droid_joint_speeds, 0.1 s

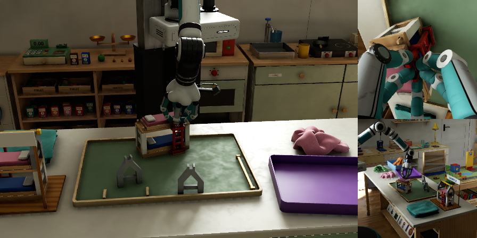R joints 23 48 90 -8 58 56, 532 -228 138, -29 0 -96, 27 -96 -8, 23, tips 0 -23 146, 11 -4 142, 6 10 142, -14 19 147, -11 -4 141. Torso joints 697. Base. Camera 1607 -716 703, -82 37 -43, 41 91 0

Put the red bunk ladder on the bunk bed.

[0.01, 0.04, 0.00, 0.00, -0.04, 0.00, 0.95, 0.000, 0.000, 0.000, 0.000, 0.000, 0.000, 0.000, 0.000, 0.000, 0.000, 0.000, 0.000, 0.000, 0.000, 0.000, 0.000, 0.000, 0.000, 0.00]
